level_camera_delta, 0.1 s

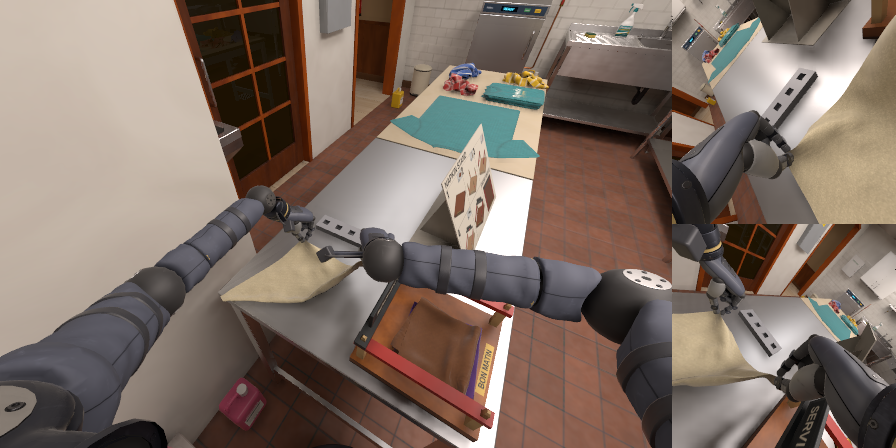R 74 536 415, 1 99 17, 7 -17 98, 0, tips 16 41 124, 17 55 125, 7 45 63, -10 43 56, -22 41 51. L -99 637 576, -1 100 -1, -79 -2 -61, 0, tips 16 -40 123, 16 -54 124, 7 -45 63, -10 -43 56, -22 -42 51. Base. Head 14 45. Camera 689, 0 71 71, 100 0 0

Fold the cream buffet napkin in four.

R499489500500500501500t501513495i501487495m500500500r500500500l501500501 L491478501501498499500t501488496i502512495m500500500r500500500l501500500 B500500500
